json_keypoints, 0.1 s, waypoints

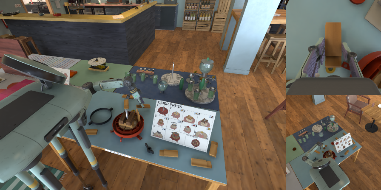R 649 -308 77, 4 -42 -91, -86 -47 18, 41. Base. Camera -268 -670 952, 73 28 -62, 33 -94 -4
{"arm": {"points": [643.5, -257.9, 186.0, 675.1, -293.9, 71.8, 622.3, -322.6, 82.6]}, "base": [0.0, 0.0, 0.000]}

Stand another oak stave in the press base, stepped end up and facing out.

{"arm": {"points": [641.8, -256.8, 209.9, 654.0, -281.7, 90.3, 614.7, -313.0, 104.1]}, "base": [-0.5, -0.4, 0.001]}
